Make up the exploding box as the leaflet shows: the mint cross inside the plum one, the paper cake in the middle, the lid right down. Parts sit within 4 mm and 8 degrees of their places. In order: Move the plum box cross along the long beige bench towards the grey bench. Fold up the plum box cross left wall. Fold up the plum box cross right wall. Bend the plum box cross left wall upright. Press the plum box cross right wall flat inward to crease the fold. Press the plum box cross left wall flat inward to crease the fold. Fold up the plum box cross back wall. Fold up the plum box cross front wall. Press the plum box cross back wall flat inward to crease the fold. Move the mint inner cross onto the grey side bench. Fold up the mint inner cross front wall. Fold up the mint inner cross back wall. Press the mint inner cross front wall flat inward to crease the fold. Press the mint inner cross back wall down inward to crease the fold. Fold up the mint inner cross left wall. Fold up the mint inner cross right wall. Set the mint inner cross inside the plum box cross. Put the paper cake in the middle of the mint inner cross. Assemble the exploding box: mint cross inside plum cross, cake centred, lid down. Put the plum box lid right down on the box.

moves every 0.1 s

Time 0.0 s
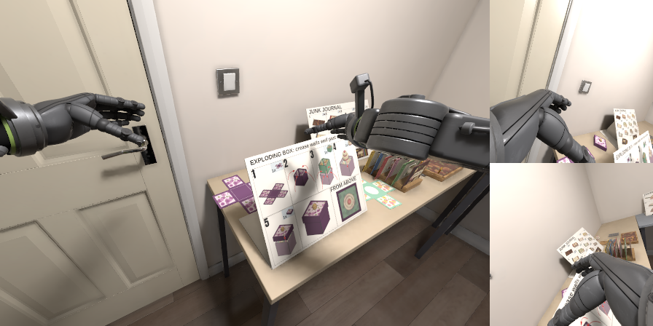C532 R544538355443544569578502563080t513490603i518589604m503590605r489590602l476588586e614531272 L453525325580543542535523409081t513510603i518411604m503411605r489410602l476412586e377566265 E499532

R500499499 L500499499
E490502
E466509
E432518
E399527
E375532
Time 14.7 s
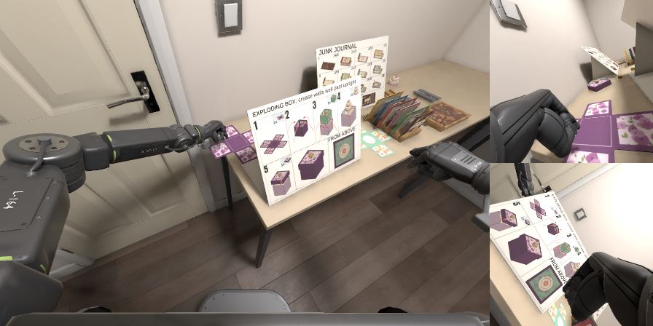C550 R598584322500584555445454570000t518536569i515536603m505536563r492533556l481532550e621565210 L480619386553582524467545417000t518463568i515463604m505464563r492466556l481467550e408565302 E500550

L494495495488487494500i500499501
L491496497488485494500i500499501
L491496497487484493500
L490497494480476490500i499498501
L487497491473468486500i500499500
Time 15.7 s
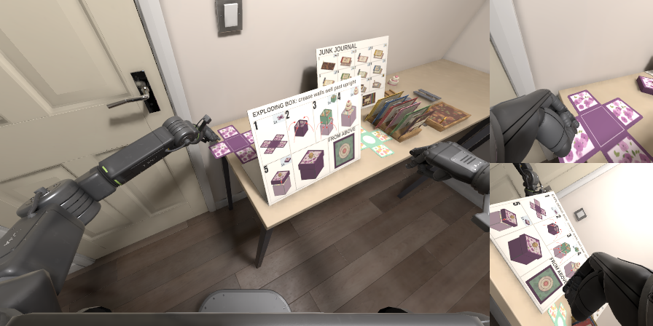C550 R598584322500584555445454570000t518536569i515536603m505536563r492533556l481532550e621565210 L471617380565574516544481412000t518463567i515460604m505464563r492466556l481467550e405585292 E500550

L482499483461456481500e503488509
L483500483461456481500e499476512
L483501485461456481500e496467514
L483505486464457478500e490465509
L483510487470459473500e484475500
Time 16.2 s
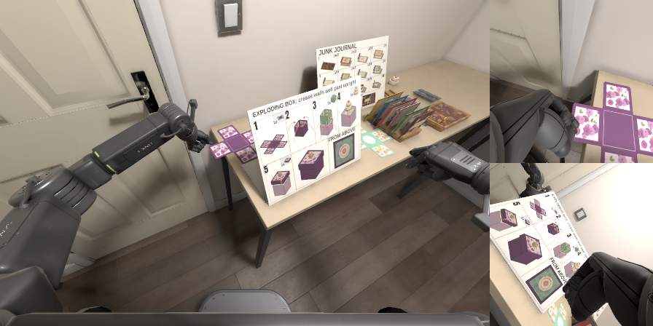C550 R598584322500584555445454570000t518536569i515536603m505536563r492533556l481532550e621565210 L465617374573564522568433470000t518463567i515460604m505464563r492466556l481467550e404578296 E500550

L482518488482462465500e475499481
L483526489494464458500e470523463
L484532491504466454500
L486534493509467455500
L489530495509472461500
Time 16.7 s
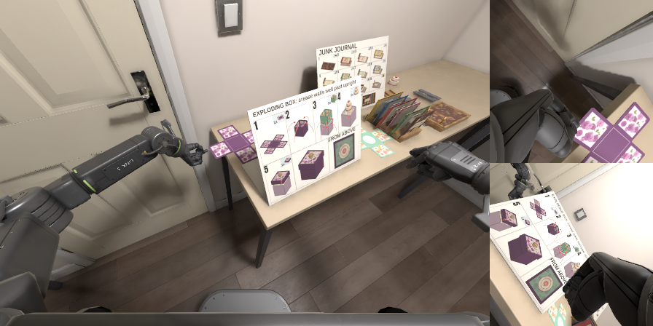C550 R598584322500584555445454570000t518536569i515536603m505536563r492533556l481532550e621565210 L460626372580526554528404504000t518463567i515460604m505464563r492466556l481467550e395584284 E500550

L492524496508478469500
L495515497505486480500
hold
hold
L499501499
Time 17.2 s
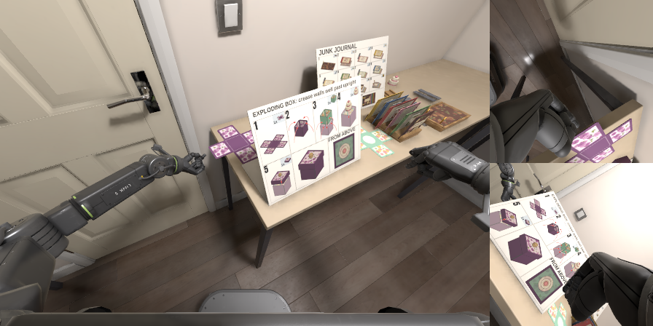C550 R598584322500584555445454570000t518536569i515536603m505536563r492533556l481532550e621565210 L457631371571501570500400500000t518463567i515460604m505464563r492466556l481467550e393591276 E500550

hold
hold
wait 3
L500499498
hold
hold
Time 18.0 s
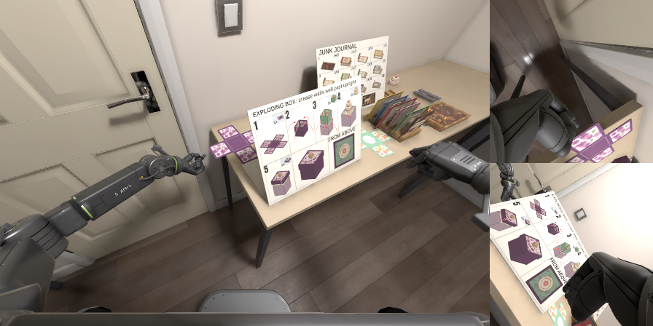C550 R598584322500584555445454570000t518536569i515536603m505536563r492533556l481532550e621565210 L457631371571500570500400500000t518463567i515460604m505464563r492466556l481467550e393591276 E500550

L499499499
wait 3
Lt499500505i499494502m500500502
Lt498505521i500478504m499498516
Lt496523535i501467503m499482534
Lt496543531i503461499m500460539
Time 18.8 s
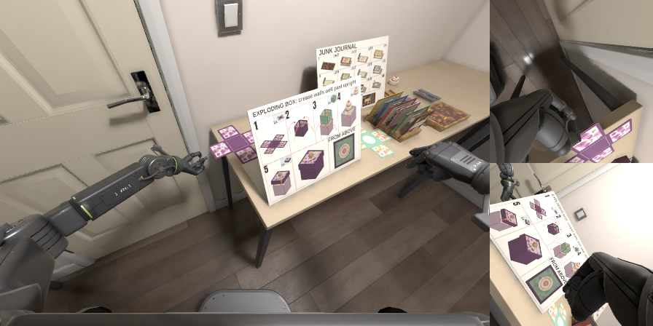C550 R598584322500584555445454570000t518536569i515536603m505536563r492533556l481532550e621565210 L457631371571500570500400500014t515472594i515435608m504457587r492466556l481467550e393591275 E500550

Lt497541518i504474498m501450527l501500500
Lt498529503i505482496m501465510
Lt499512498m501480501
Lt500505498
hold
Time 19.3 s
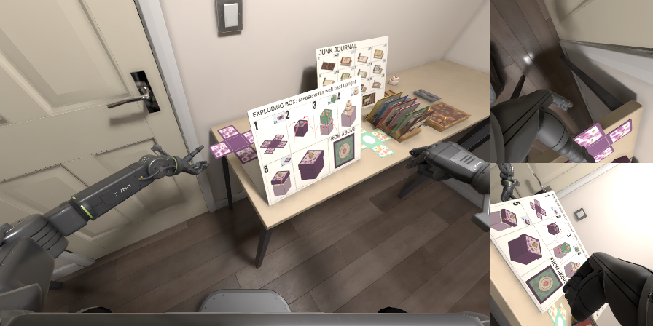C550 R598584322500584555445454570000t518536569i515536603m505536563r492533556l481532550e621565210 L457631371571500570500400500081t513509603i520415605m505411606r492466556l482467550e393591275 E500550

hold
Lt500501500
hold
hold
hold
L505499502t500498501i500500499m500502500
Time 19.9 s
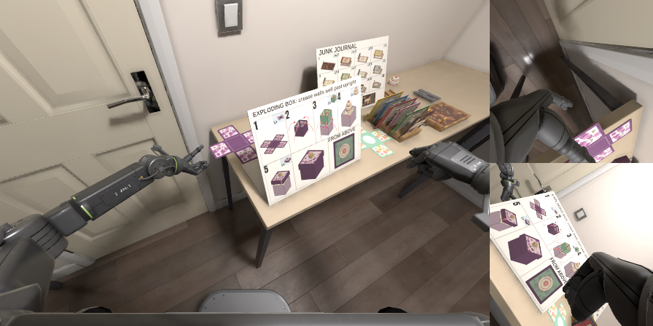C550 R598584322500584555445454570000t518536569i515536603m505536563r492533556l481532550e621565210 L457631371571500570500400500081t513511603i520415606m505411606r492466556l482467550e393591275 E500550

L511499504t500492502i500506500m500507500
L516499507t500488502i500509500m500511500
L517500508t500488501m500511500
L517500509i500508499m500511500
L517500508t500494499i500509500m500511500
